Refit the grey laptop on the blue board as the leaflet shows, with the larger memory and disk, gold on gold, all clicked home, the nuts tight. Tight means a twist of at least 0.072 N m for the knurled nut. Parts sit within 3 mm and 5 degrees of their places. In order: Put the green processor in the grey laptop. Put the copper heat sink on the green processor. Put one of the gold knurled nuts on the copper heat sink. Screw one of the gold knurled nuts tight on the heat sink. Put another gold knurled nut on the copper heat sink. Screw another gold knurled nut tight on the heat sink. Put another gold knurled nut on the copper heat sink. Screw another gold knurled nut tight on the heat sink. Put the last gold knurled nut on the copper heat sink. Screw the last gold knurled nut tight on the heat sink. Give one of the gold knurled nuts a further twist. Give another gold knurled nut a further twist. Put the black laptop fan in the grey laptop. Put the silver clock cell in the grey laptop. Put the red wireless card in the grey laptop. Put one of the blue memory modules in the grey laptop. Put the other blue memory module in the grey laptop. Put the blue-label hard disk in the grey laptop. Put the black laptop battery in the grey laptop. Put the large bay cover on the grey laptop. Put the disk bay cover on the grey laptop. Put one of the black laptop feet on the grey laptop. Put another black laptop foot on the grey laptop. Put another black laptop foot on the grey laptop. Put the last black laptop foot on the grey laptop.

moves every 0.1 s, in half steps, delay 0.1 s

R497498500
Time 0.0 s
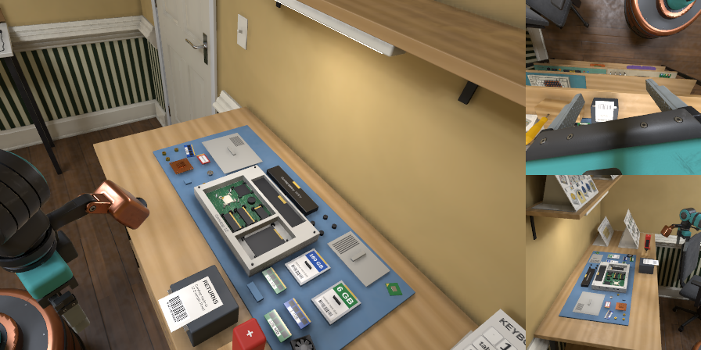C542 R434627312500600500424500565110

E490509
E466530
E432560
E400589
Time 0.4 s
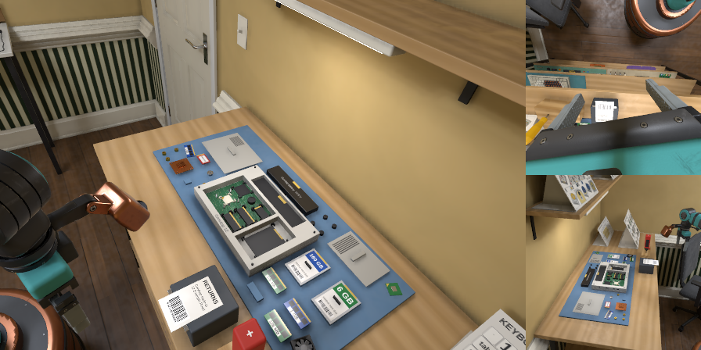C542 R434627312500600500424500565110

E377609
E370615
E380606
E405584
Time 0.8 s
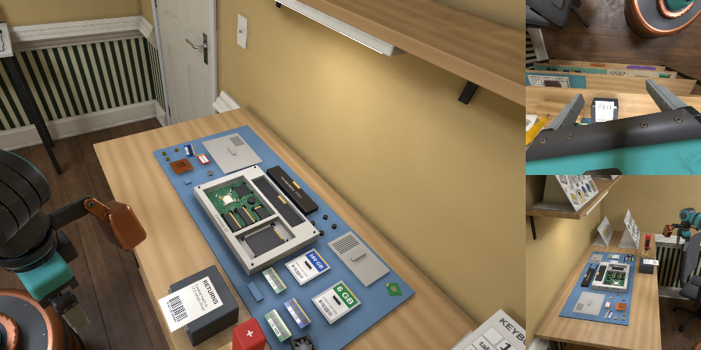C542 R434627312500600500424500565110

E441552
hold
hold
hold
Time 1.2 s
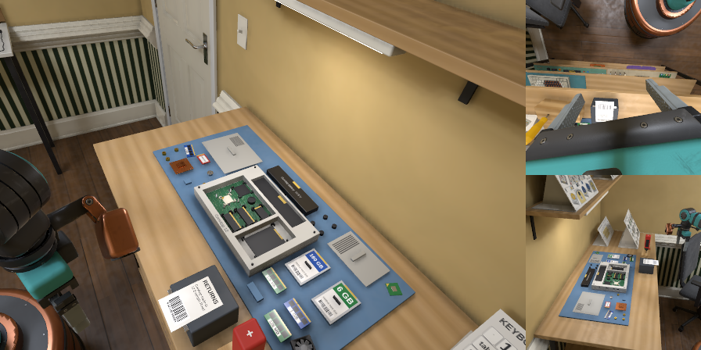C542 R434627312500600500424500565110

hold
hold
hold
R520500512500508500494
R547506528500516500483
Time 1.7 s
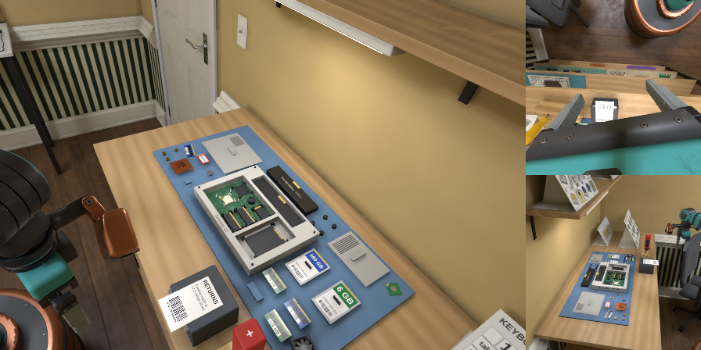C542 R435627312500600500425500566104

R585512548500526500500
R609518562500532500488
R625520571501538499500
R631522572501540499487
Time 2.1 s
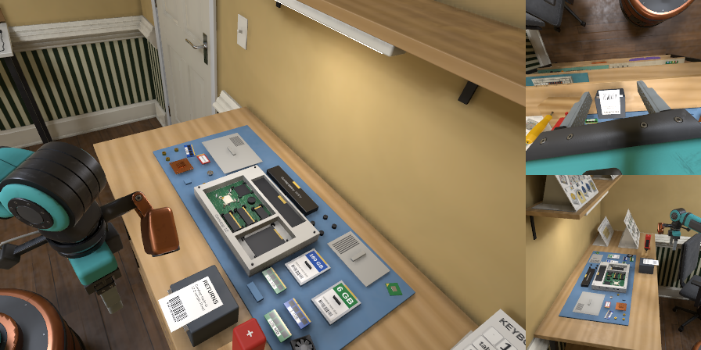C542 R453630322499600500438500579081

R634522576501540498500
R635520576501540498488
R634520576501540498500
R632520575501542498490
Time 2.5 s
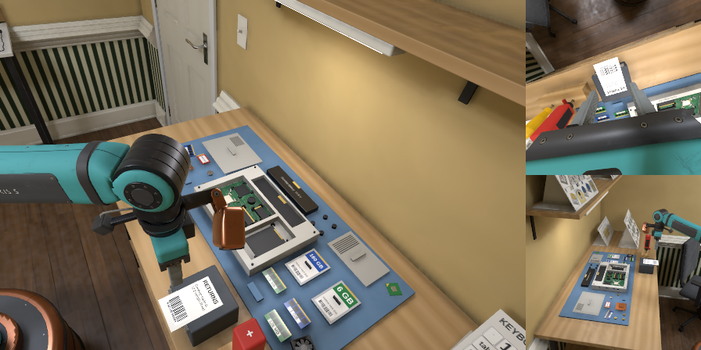C542 R478634336500600500460500592056

R628520571500540500500
R617520566500536500496
R591514552500528500500
R562508535500520498500
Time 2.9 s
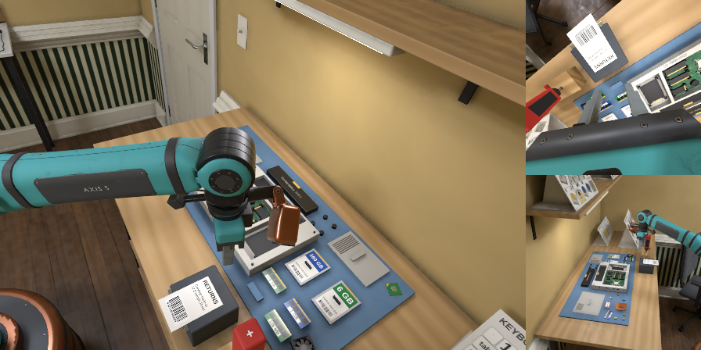C542 R500638348499600500482500598042

R531502518
hold
hold
hold
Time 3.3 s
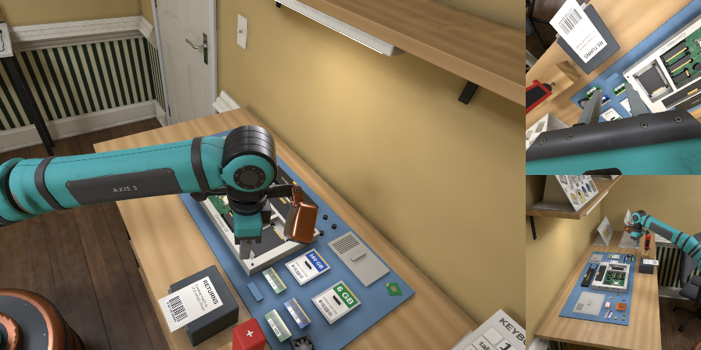C542 R504639350500600500486500599042

hold
hold
R496496499
R494494499
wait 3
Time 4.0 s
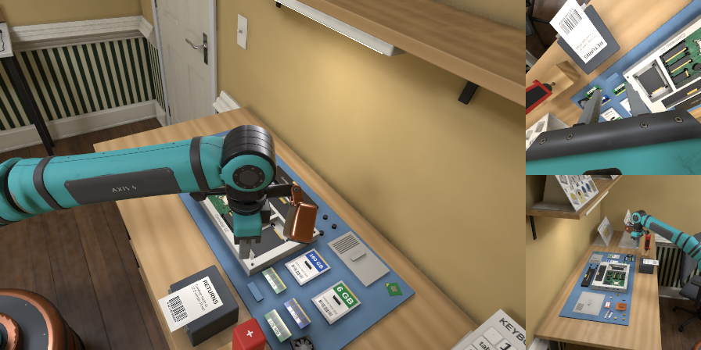C542 R503639350500600500486500599042

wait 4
R496496499
R492496501 B501499500
R490496501 B502498500
R490496501 B502497500
R488496500 B502496500
R484496500 B503496500
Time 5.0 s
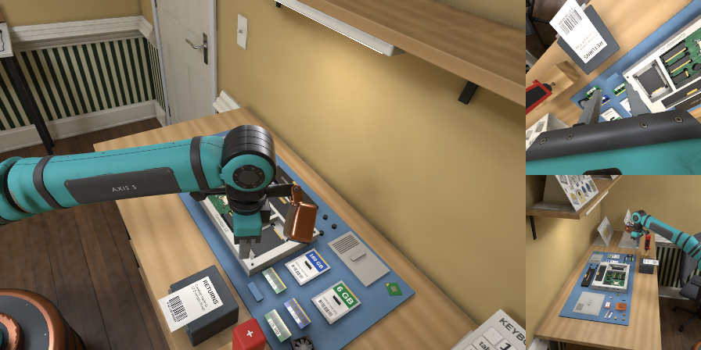C542 R504639350500600500486500599042

R482496500 B504495500
R480496501 B504494500
R480498501 B505494500
R478498501 B505494500
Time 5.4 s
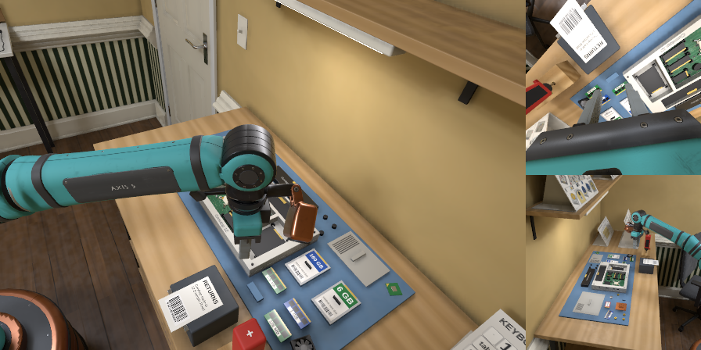C542 R504639350500600500486500599042

R475496503 B506493500
R474494500 B506492500
R474496500 B506491500
R469498502 B506491500
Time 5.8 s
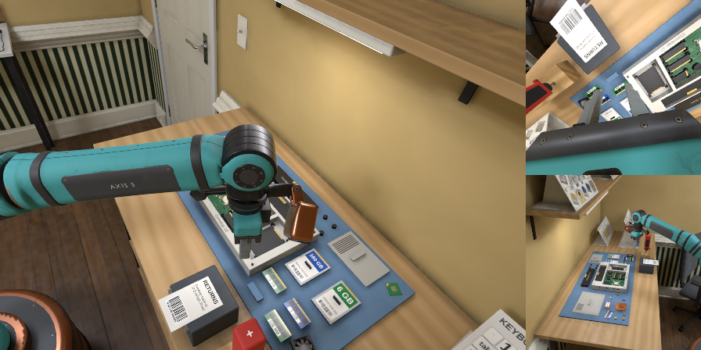C542 R504639350500600500486500599042

R467496502 B507490500
R465496503 B508490500
R467496502 B508489500
R465496501 B508489500
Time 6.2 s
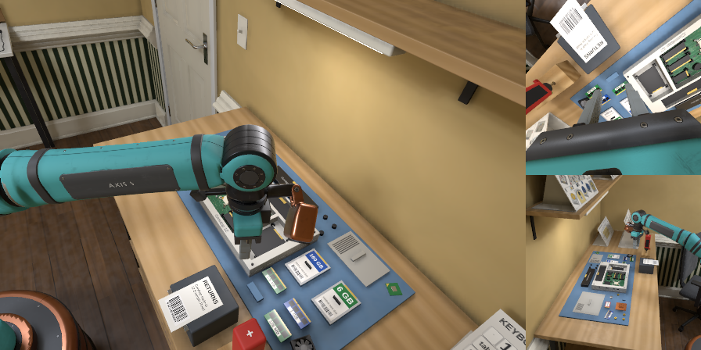C542 R504639350500600500486500599042

R464496501 B509489500
R461498503 B509488500
R459496504 B509488500
R460496500 B509487500
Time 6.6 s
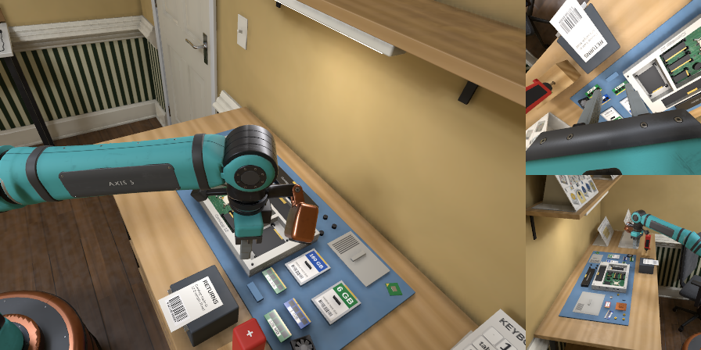C542 R504639350500600500486500599042

R457496502 B510487500
R457496502 B510487500
R457498502 B510487500
R455496502 B510486500
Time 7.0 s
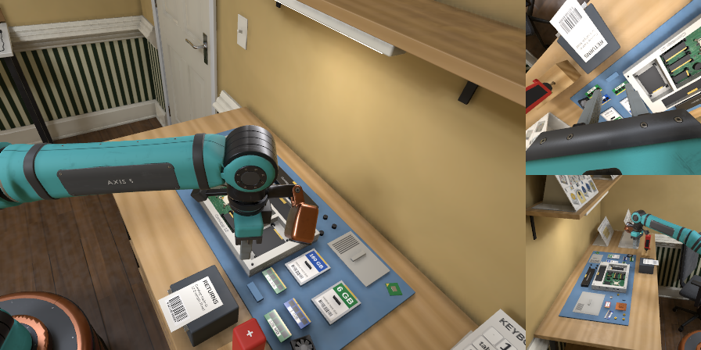C542 R504639350500600500486500599042

R457498502 B510486500
R455496502 B511486500
R455496502 B511486500
R455496502 B511486500
